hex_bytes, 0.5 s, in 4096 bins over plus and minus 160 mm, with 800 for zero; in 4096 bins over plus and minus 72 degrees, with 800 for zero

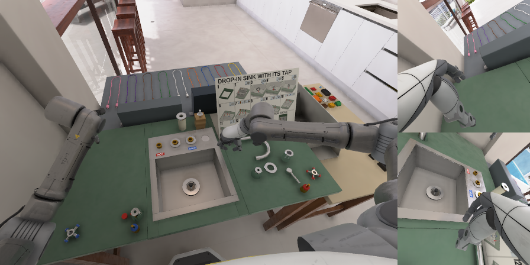R 141 647 439, 14 99 -3, -95 15 26, 10, tips 17 32 122, 18 70 124, 7 47 80, -11 43 71. L -428 555 470, 0 100 0, 52 0 -85, 91, tips 10 2 133, 26 -105 135, 7 -105 135, -11 -43 71. Base. Head -12 50. Camera 1559, 0 77 64, 100 0 0

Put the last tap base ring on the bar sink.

83B2188BA75983BA6CE698008008008008008008008008008008008008038027FE800800800200800800800800800800800800800800800800800800800800800
